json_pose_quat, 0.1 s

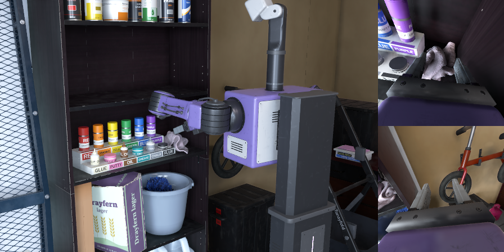R 462 -208 953, 99 -17 0, -17 -99 0, 55. L 634 33 964, 89 23 -40, 25 -97 1, 70. Base. Camera -1060 1059 1422, 83 -52 -22, -53 -85 0
{"right": {"position": [0.462, -0.208, 0.953], "rotation": [0.060, 0.704, -0.060, 0.705], "gripper": 0.055}, "left": {"position": [0.634, 0.033, 0.964], "rotation": [0.067, -0.831, -0.108, -0.541], "gripper": 0.070}, "base": [0.000, 0.000, 0.000]}

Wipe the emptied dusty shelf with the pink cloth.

{"right": {"position": [0.462, -0.209, 0.953]}, "left": {"position": [0.573, 0.019, 0.969], "rotation": [0.072, -0.821, -0.105, -0.556]}}
